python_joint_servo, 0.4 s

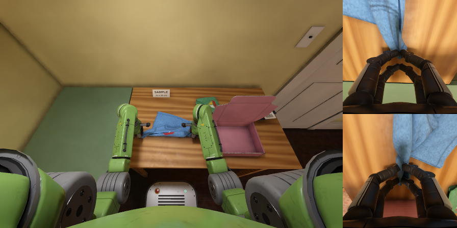R joints -8 -23 53 71 136 125 145, 438 -147 39, 1 0 -100, 100 0 1, 0, tips 18 -4 147, 18 10 146, -18 7 148, -18 -7 148. L joints 2 -28 64 62 41 -119 39, 438 207 39, 1 0 -100, -100 0 -1, 0, tips 19 6 148, 18 -9 147, -18 -5 147, -18 4 147. Torso joints 765. Base. Head 0 57. Camera 102 0 798, 54 0 -84, 0 -100 0
right.servo_j([-0.144, -0.399, 0.921, 1.241, 2.373, 2.177, 2.523])
right.gripper.move(0.000)
right.move_thumb(0.018, -0.004, 0.147)
right.move_index(0.018, 0.010, 0.146)
right.move_middle(-0.018, 0.007, 0.148)
right.move_ring(-0.018, -0.007, 0.148)
left.servo_j([0.027, -0.496, 1.114, 1.085, 0.709, -2.086, 0.685])
left.gripper.move(0.000)
left.move_thumb(0.019, 0.006, 0.148)
left.move_index(0.018, -0.009, 0.147)
left.move_middle(-0.018, -0.005, 0.147)
left.move_ring(-0.018, 0.004, 0.147)
torso.move(0.765)
base.move(0.000, 0.000, 0.000)
head.move(0.000, 0.998)

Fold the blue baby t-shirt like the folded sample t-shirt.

right.servo_j([-0.148, -0.442, 0.897, 1.276, 2.391, 2.150, 2.543])
right.move_thumb(0.018, 0.026, 0.127)
right.move_index(0.018, -0.029, 0.120)
right.move_middle(-0.018, -0.037, 0.115)
right.move_ring(-0.018, 0.036, 0.115)
left.servo_j([0.029, -0.555, 1.098, 1.126, 0.688, -2.048, 0.662])
left.move_thumb(0.018, -0.025, 0.127)
left.move_index(0.018, 0.034, 0.117)
left.move_middle(-0.018, 0.035, 0.117)
left.move_ring(-0.018, -0.035, 0.117)
head.move(0.002, 0.998)
